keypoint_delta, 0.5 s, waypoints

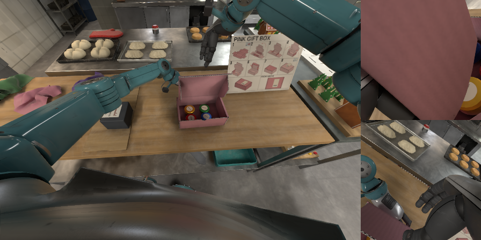R 93 252 441, -19 97 -15, -7 13 99, 45, tips 15 17 124, 21 77 125, 4 77 125. L 59 488 479, 21 98 -2, -97 21 -12, 96, tips 16 7 123, 21 -106 124, 4 -106 125. Base. Camera 542, 0 83 55, 100 0 0

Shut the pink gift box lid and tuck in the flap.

R501501501499500505499499496i500500500m500500500 L500500500500500500500500500t499505499i500500500m500500500 B500500500
